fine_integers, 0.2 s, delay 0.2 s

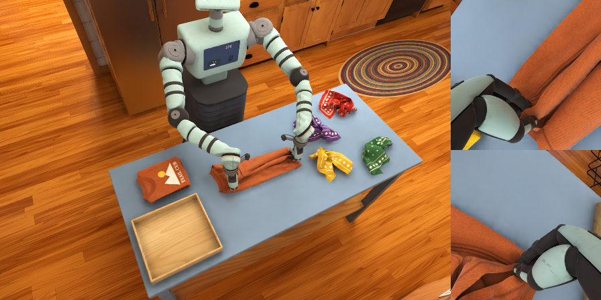R 607 -182 885, -40 13 -91, 86 -28 -42, 0, tips 15 40 102, 16 48 105, 3 41 102. L 580 149 877, -55 0 -84, -84 0 55, 0, tips 14 -38 101, 18 -49 105, 3 -45 103. Base. Camera 1168 -522 2098, -50 27 -82, 43 90 3
60713,-18179,88486,-22373,-16246,3599,0,1535,3952,10170,1608,4775,10541,345,4095,10236,58011,14942,87661,18856,-18961,-5673,0,1383,-3818,10145,1806,-4851,10471,338,-4462,10274,0,0,0

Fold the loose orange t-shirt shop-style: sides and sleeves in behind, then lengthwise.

60109,-17118,88782,-21932,-17081,3624,0,1568,5786,9160,1648,2905,9697,384,3760,10045,57759,14907,87968,18977,-19078,-5532,0,1640,-5660,9158,1651,-3189,9723,378,-4137,10109,-7,0,0
